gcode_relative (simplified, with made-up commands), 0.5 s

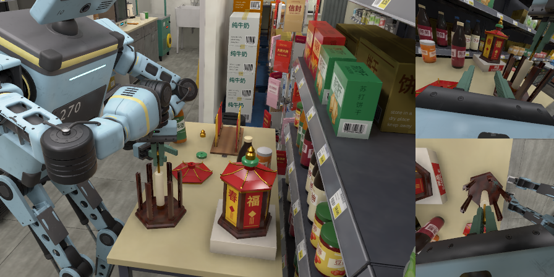R 399 -56 191, 0 0 -100, -91 -41 0, 6. L 358 103 120, 95 -31 -1, -31 -95 0, 46. Base. Camera 810 -840 701, -28 85 -44, 95 32 2

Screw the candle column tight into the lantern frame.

T1 G91 G1 X-0.1 Y0.0 Z1.9 A0.0 B0.0 C-8.6 S34.1
